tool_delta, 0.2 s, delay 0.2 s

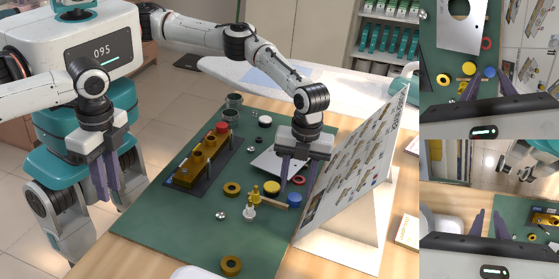R -209 590 658, 0 100 0, 44 0 90, 26. L 217 704 791, -1 100 0, 96 1 -30, 49. Base. Camera 762, 0 57 82, 100 0 0

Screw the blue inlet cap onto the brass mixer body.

R500501500 L500503502498500498500 B500500500
